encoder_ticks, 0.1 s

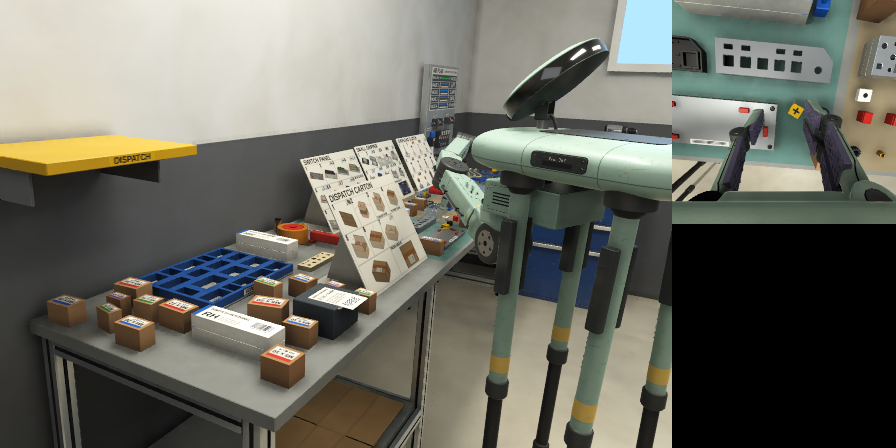R joints 16 109 97 44 84 99 -88, 794 -390 103, 18 11 -98, 51 -86 0, 51. Torso joints 592. Base. Camera -599 1138 553, 78 -57 -26, -58 -82 4
2230,3290,3150,2544,3003,3177,1041,51,592,0,0,2048

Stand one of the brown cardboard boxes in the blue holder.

2229,3291,3149,2546,3003,3177,1039,51,592,27,15,1986
